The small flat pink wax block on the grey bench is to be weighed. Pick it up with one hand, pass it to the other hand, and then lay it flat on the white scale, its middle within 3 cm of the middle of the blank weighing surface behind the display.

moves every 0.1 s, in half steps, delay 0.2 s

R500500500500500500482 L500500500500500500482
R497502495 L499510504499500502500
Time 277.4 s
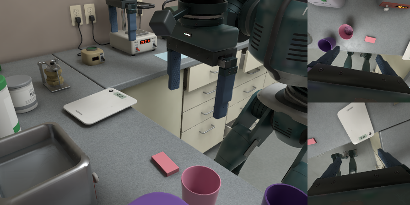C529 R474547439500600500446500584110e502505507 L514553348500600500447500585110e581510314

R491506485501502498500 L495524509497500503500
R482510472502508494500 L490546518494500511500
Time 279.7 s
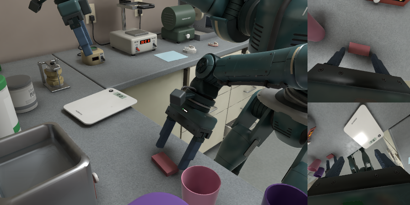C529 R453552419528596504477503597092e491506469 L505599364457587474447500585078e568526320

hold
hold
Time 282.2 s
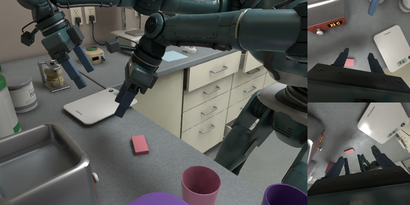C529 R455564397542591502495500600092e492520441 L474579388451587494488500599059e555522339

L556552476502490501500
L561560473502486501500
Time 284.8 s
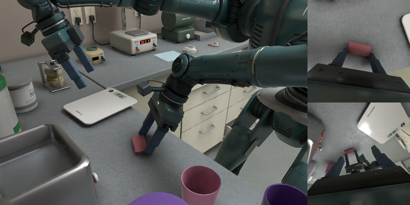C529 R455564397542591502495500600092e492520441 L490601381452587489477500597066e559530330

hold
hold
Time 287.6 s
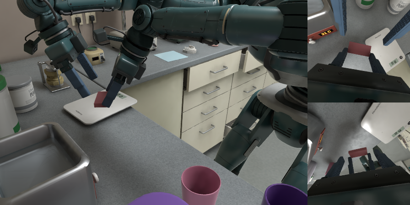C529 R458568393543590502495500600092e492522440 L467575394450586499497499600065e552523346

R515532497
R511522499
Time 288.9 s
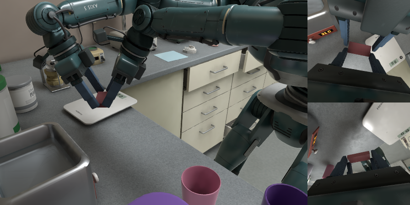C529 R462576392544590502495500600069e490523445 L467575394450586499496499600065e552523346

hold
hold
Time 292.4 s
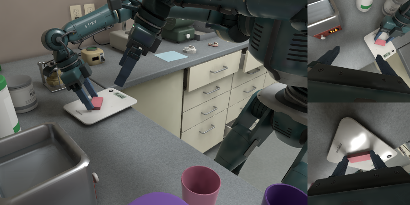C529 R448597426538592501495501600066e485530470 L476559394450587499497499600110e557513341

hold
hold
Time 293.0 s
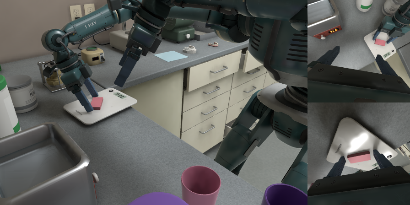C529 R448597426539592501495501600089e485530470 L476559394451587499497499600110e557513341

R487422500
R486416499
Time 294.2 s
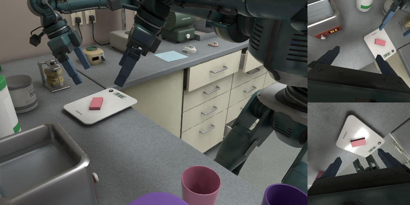C529 R444573426538592501495501600110e486521466 L476559394451587499497499600110e557513341

hold
hold
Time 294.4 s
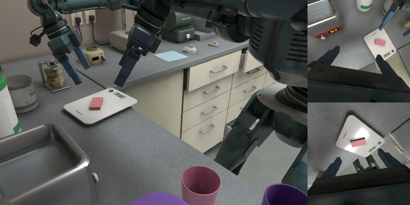C529 R444573426538592501495501600110e486521466 L476559394451587499497499600110e557513341

hold
hold
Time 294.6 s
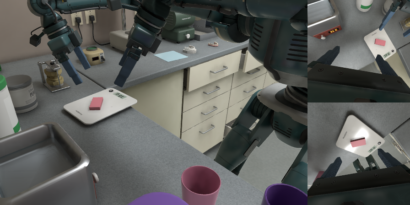C529 R444573426538592501495501600110e486521466 L476559394451587499497499600110e557513341

hold
hold
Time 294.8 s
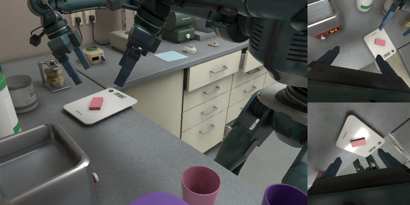C529 R444573426538592501495501600110e486521466 L476559394451587499497499600110e557513341

done
